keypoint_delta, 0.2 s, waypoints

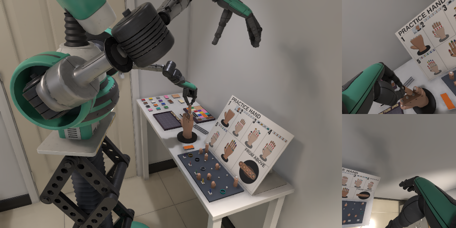R 195 161 777, 0 100 0, 100 0 -5, 96, tips 15 -12 123, 21 106 124, 4 106 125, -13 107 122, -28 104 102. L 105 565 1190, 4 100 -1, -91 3 -42, 0, tips 15 -38 123, 16 -57 124, 7 -45 63, -10 -43 56, -22 -42 51. Base. Camera 792, 1 47 88, 100 -1 0

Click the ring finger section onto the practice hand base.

R500500500 L500516501496501498504500502t501494498i501506498m500500500r500500500l501501501 B500500500
